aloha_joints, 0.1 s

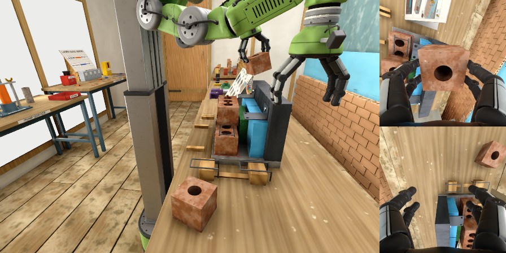R joints 28 -29 89 52 120 147 -87, 414 -376 1048, -1 0 -100, -100 1 1, 103, tips 18 -60 146, 18 59 147, -18 59 147, -18 -60 147. L joints -12 -63 90 98 44 -137 -104, 386 162 1115, 32 5 -95, 91 25 32, 85, tips 18 52 147, 18 -49 147, -18 -49 147, -18 51 147. Torso joints 831. Base. Camera 220 -834 1167, -16 90 -40, 99 15 -3
[-0.218, -1.104, 1.578, 1.705, 0.772, -2.387, -1.822, 0.67, 0.018, 0.052, 0.147, 0.018, -0.049, 0.147, -0.018, -0.049, 0.147, -0.018, 0.051, 0.147, 0.492, -0.505, 1.557, 0.904, 2.102, 2.569, -1.522, 0.82, 0.018, -0.060, 0.146, 0.018, 0.059, 0.147, -0.018, 0.059, 0.147, -0.018, -0.060, 0.147, 0.831, 0.000, 0.000, 0.000]

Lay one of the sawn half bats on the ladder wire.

[-0.192, -1.192, 1.352, 2.042, 0.814, -2.435, -1.905, 0.55, 0.018, 0.042, 0.147, 0.018, -0.027, 0.146, -0.018, -0.028, 0.145, -0.018, 0.024, 0.145, 0.493, -0.507, 1.556, 0.908, 2.104, 2.566, -1.520, 0.82, 0.018, -0.060, 0.146, 0.018, 0.059, 0.147, -0.018, 0.059, 0.147, -0.018, -0.060, 0.147, 0.832, 0.000, 0.000, 0.000]
